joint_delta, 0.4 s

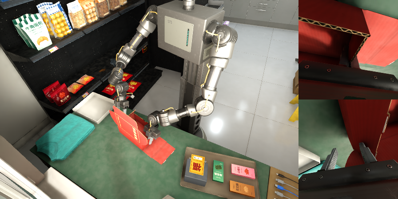R joints 36 23 -54 83 -54 -49 103, 550 -133 122, 36 20 -91, -9 98 17, 59. L joints 27 14 -54 69 -30 -61 86, 516 127 22, 31 3 -95, -10 100 0, 3. Torso joints 929. Base. Camera 931 678 1073, -45 -57 -69, -74 67 -6

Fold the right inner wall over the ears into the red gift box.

R490451405406681510400501 L501498495486507512496497
